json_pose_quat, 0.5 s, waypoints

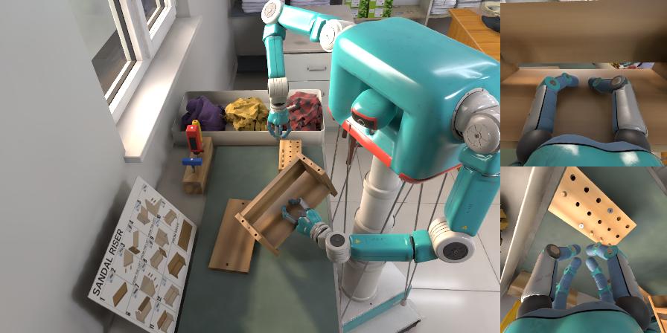R 199 -378 156, 0 1 -100, 64 77 0, 16, tips 0 -15 123, 14 0 123, 0 14 122, -14 0 123. L 350 -36 158, 17 -98 -8, -33 -13 93, 19, tips 0 18 121, 19 0 123, 0 -14 122, -13 0 122. Base. Camera 755 663 1090, -27 -68 -68, -90 43 -7
{"right": {"position": [0.199, -0.378, 0.156], "rotation": [0.003, -0.338, -0.941, -0.004], "gripper": 0.016, "thumb": [0.000, -0.015, 0.123], "index": [0.014, 0.000, 0.123], "middle": [0.000, 0.014, 0.122], "ring": [-0.014, 0.000, 0.123]}, "left": {"position": [0.350, -0.036, 0.158], "rotation": [0.655, 0.732, -0.068, 0.176], "gripper": 0.019, "thumb": [0.000, 0.018, 0.121], "index": [0.019, 0.000, 0.123], "middle": [0.000, -0.014, 0.122], "ring": [-0.013, 0.000, 0.122]}, "base": [0.000, 0.000, 0.000]}

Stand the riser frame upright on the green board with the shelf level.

{"right": {"position": [0.151, -0.362, 0.134], "rotation": [0.001, -0.347, -0.938, -0.001], "gripper": 0.018, "thumb": [0.000, -0.016, 0.123], "index": [0.015, 0.000, 0.123], "middle": [0.000, 0.016, 0.123], "ring": [-0.015, 0.000, 0.123]}, "left": {"position": [0.361, -0.044, 0.110], "rotation": [0.575, 0.706, -0.135, 0.391], "gripper": 0.004, "thumb": [0.000, -0.010, 0.101], "index": [-0.023, 0.000, 0.085], "middle": [-0.002, 0.026, 0.084], "ring": [0.026, 0.000, 0.079]}}
